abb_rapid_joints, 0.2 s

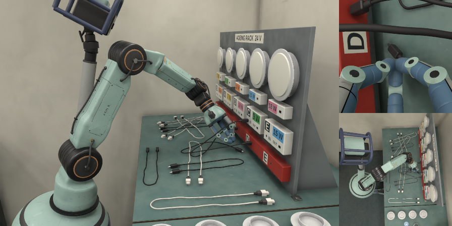R joints -32 12 99 -59 59 -73, 545 125 846, 49 -46 -74, -54 51 -67, 0, tips 0 -8 147, 7 3 147, -6 4 148. Torso joints 24. Base. Camera 248 -820 1252, 6 96 -29, 100 -7 -4
MoveAbsJ [-32.0,12.0,99.2,-58.7,59.3,-73.2], vmax, fine, tool0;
g_MoveTo 0.0;
Set_thumb [0.0,-7.5,147.1];
Set_index [6.7,3.5,147.4];
Set_middle [-6.0,3.5,147.7];
Set_torso [24.5];
Set_base [0.0,0.0,0.0];

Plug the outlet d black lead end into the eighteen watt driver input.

MoveAbsJ [-30.8,13.7,97.2,-58.2,59.7,-72.9], vmax, fine, tool0;
Set_thumb [0.0,-2.2,144.6];
Set_index [1.2,0.6,144.2];
Set_middle [0.0,-0.5,143.7];
